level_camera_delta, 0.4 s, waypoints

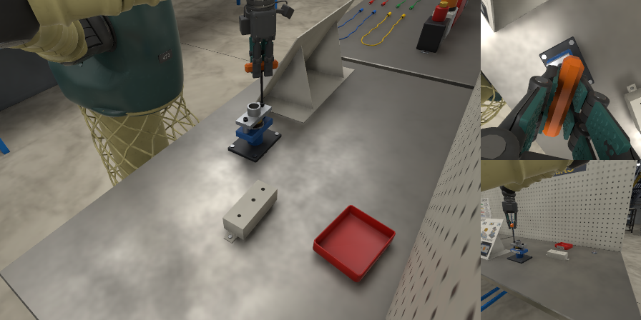R 33 372 760, 0 100 0, 17 0 -99, 17. Base. Camera 1458, -4 67 74, 100 6 0

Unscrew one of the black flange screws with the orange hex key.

R500494501500558500483 B500500500
